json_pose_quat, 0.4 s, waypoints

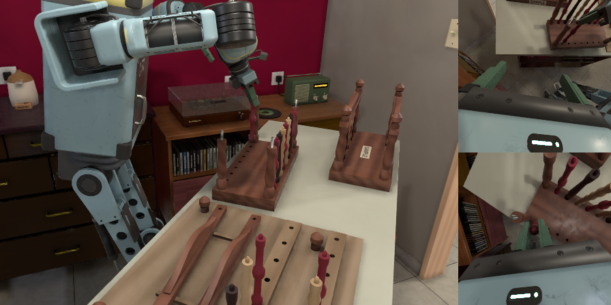R 439 57 201, 40 13 -90, 32 -95 0, 16. L 339 350 296, 49 -42 -76, -64 -76 0, 110. Base. Camera 265 -1178 585, 7 90 -42, 100 -7 2
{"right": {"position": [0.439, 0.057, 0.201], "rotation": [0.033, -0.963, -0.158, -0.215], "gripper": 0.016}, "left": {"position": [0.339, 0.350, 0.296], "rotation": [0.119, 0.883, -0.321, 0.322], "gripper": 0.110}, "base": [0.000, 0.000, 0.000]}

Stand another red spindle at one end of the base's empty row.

{"right": {"position": [0.440, 0.056, 0.187], "gripper": 0.000}}
